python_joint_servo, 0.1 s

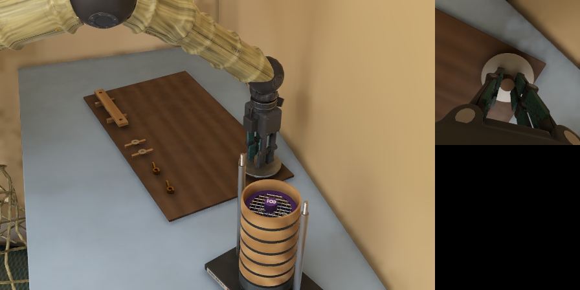R joints 113 12 33 78 -47 -50 5, 873 -86 51, -1 1 -100, 55 -83 -1, 25. Torso joints 602. Base. Camera 693 -1276 942, 5 81 -58, 100 -6 0
arm.servo_j([1.970, 0.202, 0.573, 1.364, -0.812, -0.879, 0.081])
arm.gripper.move(0.025)
torso.move(0.602)
base.move(0.000, 0.000, 0.000)

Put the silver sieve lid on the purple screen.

arm.servo_j([2.012, 0.237, 0.587, 1.384, -0.814, -0.918, 0.068])
arm.gripper.move(0.000)
